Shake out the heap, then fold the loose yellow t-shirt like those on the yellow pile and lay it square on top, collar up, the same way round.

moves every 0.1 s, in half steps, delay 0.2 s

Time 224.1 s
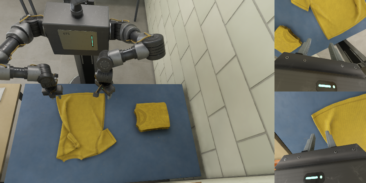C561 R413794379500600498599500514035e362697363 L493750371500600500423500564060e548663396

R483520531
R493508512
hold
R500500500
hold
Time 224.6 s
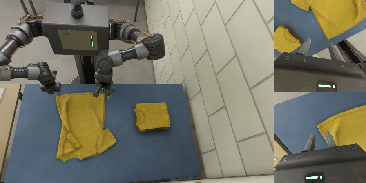C561 R408799387500600500600500509035e360702363 L493750371500600500423500564060e548663396

R498510501500498500500
R498530501500492500500
R498546504500486500500
R498548504500484500500
R499542503500484500500
R499538503500482500500
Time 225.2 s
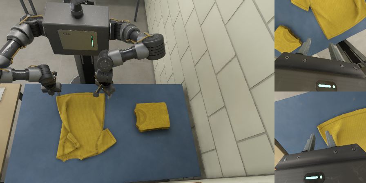C561 R408803388500600500599500513035e360707362 L493750371500600500423500564060e548663396

R498534501500486500500
R498530501
R500526500
R500524500
R503518501500500500496
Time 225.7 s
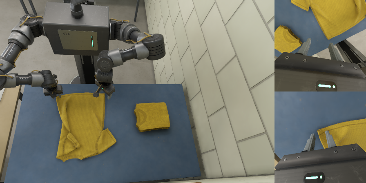C561 R407813388500600500597500526035e360717362 L493750371500600500423500564060e548663396

R504508502
R504504502500500500494
R506504501
R506502501500500500493
R507504503
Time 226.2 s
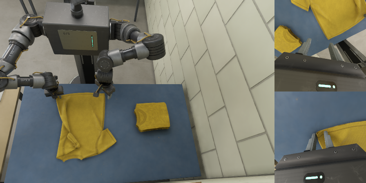C561 R408817389500600500597500526025e361720362 L493750372500600500423500564060e548663396

R507504503500500500495
R507502503
R506502501500500500496
R506504501
R506504501498500501497e518498498
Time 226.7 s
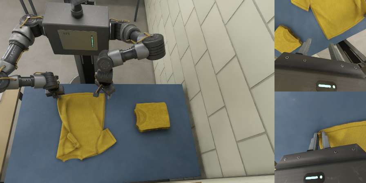C561 R410817389501600500597499526013e362720362 L493750371500600500423500564060e548663396

R507502503
hold
R504504502
hold
hold
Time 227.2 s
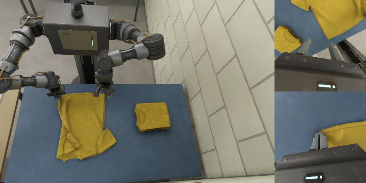C561 R411817389500600500596500526004e365720361 L493750371500600500423500564060e548663396

hold
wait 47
R502494506501504502500
R501486512501508504500
R501480512499508506500
R502478513499508506500
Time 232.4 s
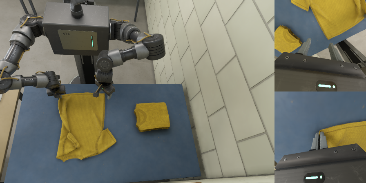C561 R411816390499600500597501525004e366719361 L493750371500600500423500564060e548663396

R503480512501508504500
R504480509499508506500
R508480509498506508500
R516480509499506513500
R526480509499506516500e590460504
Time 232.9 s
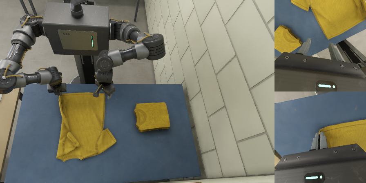C561 R412812393495600500598505518004e373715360 L493750371500600500423500564060e548663396

R533482509499506516500e602448510
R534484508499504516500
R534488508499504516500
R532496505499504516500
R531502503497504517500
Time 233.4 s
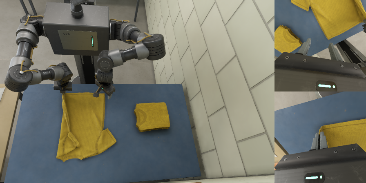C561 R419807395482598499597518513004e393705361 L493750371500600500423500564060e547663396

R532508505497504517500
R531512506496502515500
R527514504497502514500
R523516501497504514500
R520518501497504514500
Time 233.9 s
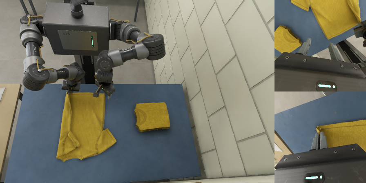C561 R427808396468595497594532510004e412706365 L493750371500600500423500564060e547663396

R517518503497504514500
R513518501496504512500
R511518502496504512500
R506512501
hold
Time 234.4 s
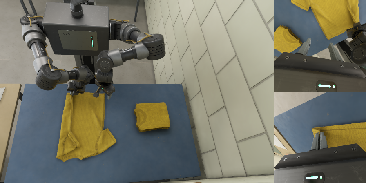C561 R431812396458591497590542506004e424711369 L493750371500600500423500564060e547663396

R500500500
hold
hold
R500504500501500494500
R500508500500500490508
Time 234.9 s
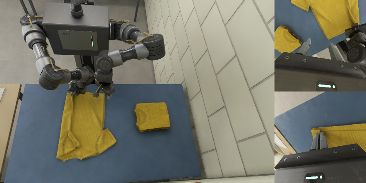C561 R432813396455589496589545505004e427713371 L493750371500600500423500564060e548663396

R503506501501500487500
R508500502501500487519
R511496502500500490500
R513494501500500490500
R516488501501502487500
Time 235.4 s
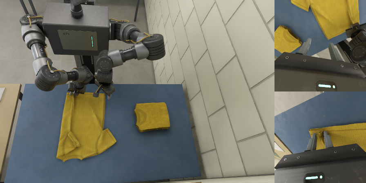C561 R433814396463593497593537505024e423713369 L493750371500600500423500564060e548663396

R516478501502504482500
R513468501501506480500
R511460502501506480500 L499500498500502500500
R511458502501504480500 L501502497500516500500
R510458500501506480500e456460489 L504506492500530500500
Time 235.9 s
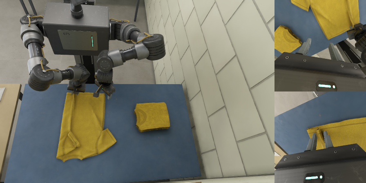C561 R437809397476597498597524502024e416709366 L493750371500600500423500564060e548663396

R504464499501516487500 L508514483500536500500
R500468500498526494503 L511520473500538500500
R496472498498532497500 L513524467500538500500
R493472497498534497500 L517528462500540500500
R491472497499534498500 L518534456500540500500
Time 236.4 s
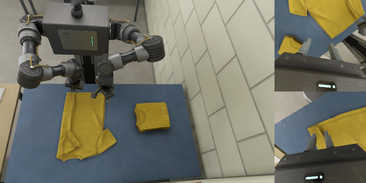C561 R438800397487599499599513489027e407700364 L495753367500600500443500582060e547665395

R488472496499532498500 L519538450500540500500e491520484
R485472496499532498500 L520538448498538501500
R482472495498532497504 L522540446497538499500
R479472495498532497500 L520544445497538499500
R479474495498532497500 L522546446500538500500
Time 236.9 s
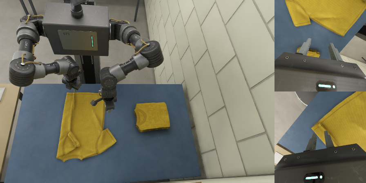C561 R435792396490599501591510460027e400695364 L499762355500600501474499597060e546670391

R476476493499534498500 L522544446500540500500
R474476491499532498500 L519542450500540500500
R472476490498532497500 L517542454497538499500
R469476490498532497504e449474503 L515540458497538499496
R464478490498532497500e447476504 L514538464499538498500e490536482
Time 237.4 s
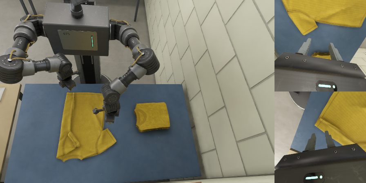C561 R429786394493600502577507436031e390689363 L505774342500600501509499600060e542678385

R463480489499532498505e443478505 L512538468500538500491e495542482
R460480488499532498500 L511540470500538500500e494540485
R459482487499534498500 L510540469498538501495e489538483
R455482487498534497500 L511540470498538501500e489540483
R451482485498532497503 L510540472500536500495e490544485
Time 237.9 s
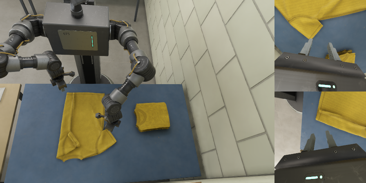C561 R420780391496600502555504417036e376684365 L508784333500600501541499591046e539687380

R448484485498532497500 L511542473500536500500e490548485
R448486485499532498500 L509542474499536498495e485546486
R445488484499532498500e426484526 L509544474499538498500
R447488483499530498500e439458539 L507540476498536501500
R466492489499520498500e465456531 L504526485498524501500
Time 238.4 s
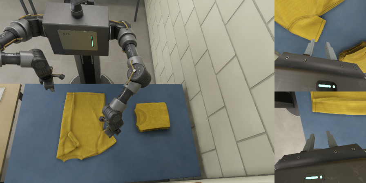C561 R407776387499600501529501404039e358681369 L510794325500600501568499573036e536698377

R488494496 L502510496e498516497
Le502508499
hold
R500502500500500500500
L499508498
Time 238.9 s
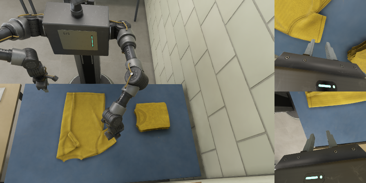C561 R402775385500600500518500402039e350674375 L511799323500600500578500563036e534704375

L501526497
L502542496e497542495
L504546495
L503544493
L501538497
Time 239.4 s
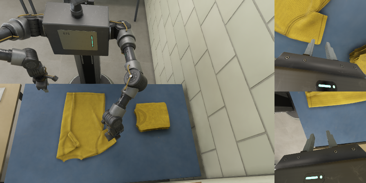C561 R401775386500600500517500402039e350675375 L511805322500600500578500563036e533708375

L500534500
L500532500
L500530500
L500526500
L499518498500500500495
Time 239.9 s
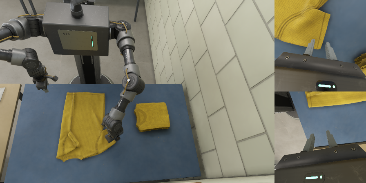C561 R402775386500600500518500402039e350675375 L512814322500600500578500563036e531716374

L498508497
L496504498500500500492
L495504496
R502500499 L495504496500500500494
L495504496
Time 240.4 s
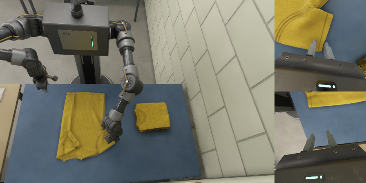C561 R401775386500600500518500402039e350675375 L511817321500600500578500563025e530719373

L495504496502500499494
L493504497
L493504497500500500496
L495504496
L495504496500500500497
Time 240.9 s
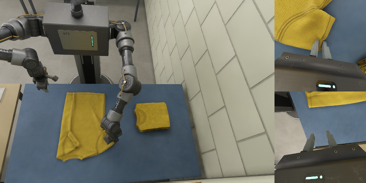C561 R402775386500600500518500402039e350675375 L510817320500600500578500563009e527719373

L495504496
L496504498500500500504
hold
L497504499500500500495
hold
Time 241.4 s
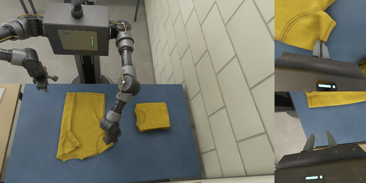C561 R402775386500600500518500402039e350675375 L509817319500600500578500563004e526720373

hold
hold
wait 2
L504502502
L509498503
L515496504
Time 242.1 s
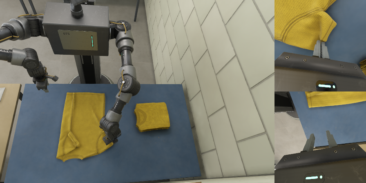C561 R402775386500600500518500402039e350675375 L509817319500600499578500563002e525720373

L515494504
L515492504
L512492504
hold
L503498501
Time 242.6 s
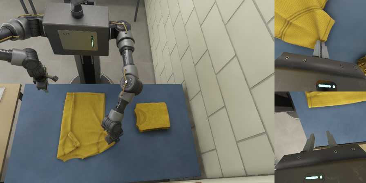C561 R402775385500600500518500402039e350675375 L512816320500600500578500563002e529718373

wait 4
L502500499
L501500497
hold
hold
hold
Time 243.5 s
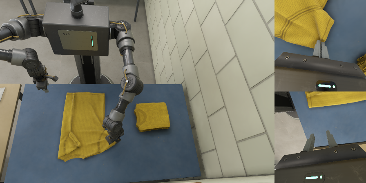C561 R402775385500600500518500402039e350675375 L513815320500600500578500563002e529718373

L488482501500506500500
L476466500497510499500
L467454498494514499500
L464458500494514499500
L463458499496516498500
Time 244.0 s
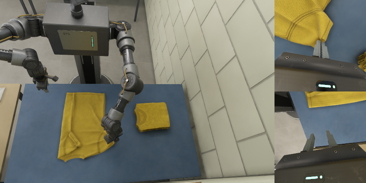C561 R402775385500600500518500402039e350675375 L510811319500600498581501559002e529715373

L462462497497516499500
L459462497496516501500
L460464498494516499500
L458464499494520499500
L454462497494524499500
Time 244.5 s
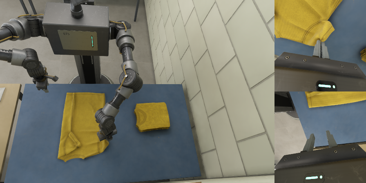C561 R402775385500600500518500402039e350675375 L500801319500600494588503548002e527707373

L452462497496526501500
L450464498496528501500
L449466496494528499500
L447470497494528499500
L447476497494526499500
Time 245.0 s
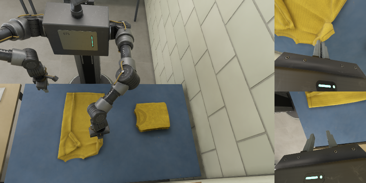C561 R402775385500600500518500402039e350675375 L489792318499599490595504530002e522700373

L447486497494526499500
L449496496494526499500
L448504494494526499500
L446514496493526497500
L446520498493524497500
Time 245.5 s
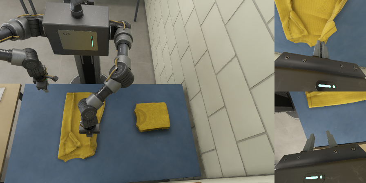C561 R402775385500600500518500402039e350675375 L476788318498599486600503507002e514696374

L446524498493524497500e456510499
L449528496493524497500
L452530497493526497500
L454530497494524499500e472532498
L459528497494522499500e472536498
